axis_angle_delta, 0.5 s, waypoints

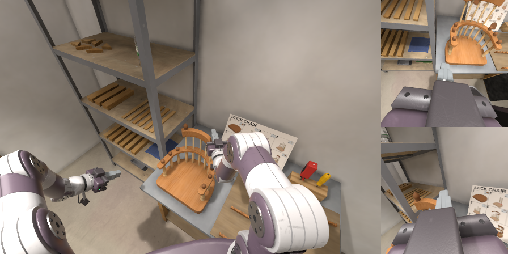R 565 -252 1187, 99 -13 1, -13 -99 0, 0. L 512 221 1073, 50 -65 -57, -81 -59 -3, 0. Base. Camera 24 -17 1773, 71 -16 -69, -22 -98 0

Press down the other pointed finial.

right position: -2.6 0.3 2.1; rotation: 0.88 0.47 0.02 0.2; gripper: 5.4
left position: 0.0 0.0 0.0; rotation: -0.24 0.97 0.06 0.1; gripper: 4.9
base: 0.0 0.0 0.0
